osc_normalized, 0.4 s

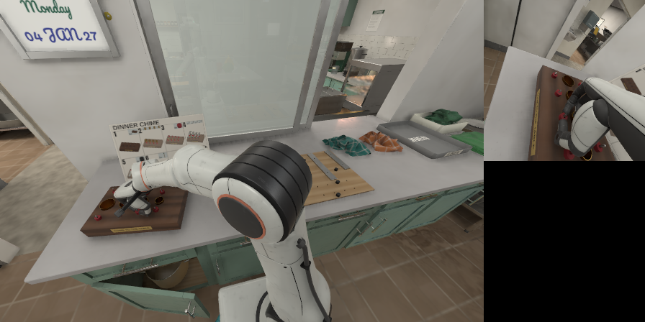R 490 471 975, 3 5 -100, 56 82 6, 5, tips 24 46 154, 26 82 156, 9 63 93, -14 60 83, -31 58 75. Base. Camera 24 140 1563, 75 -17 -64, -21 -98 0

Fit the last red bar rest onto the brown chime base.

[-0.003, 0.002, 0.037, 0.000, 0.000, 0.000, 0.89, -0.001, -0.023, 0.007, -0.002, 0.027, 0.010, 0.000, 0.000, 0.000, 0.000, 0.000, 0.000, 0.000, 0.000, 0.000, 0.000, 0.000, 0.000]
